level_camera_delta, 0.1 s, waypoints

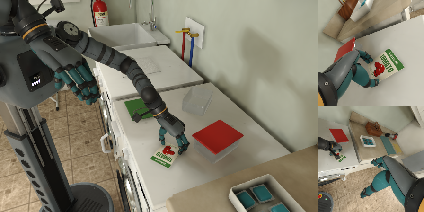R -201 292 474, 0 100 0, 91 0 -41, 96, tips 15 -12 123, 21 106 124, 4 106 125, -13 107 122, -28 104 102. L 54 631 616, 4 100 3, -84 2 55, 63, tips 15 -8 124, 24 -86 125, 6 -86 125, -10 -40 61, -22 -39 55. Camera 646, 0 58 81, 100 -1 0

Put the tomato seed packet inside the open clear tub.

R500500500500500500500 L500496501500500500484t501488500i500504500m500507499r500499496l500498497
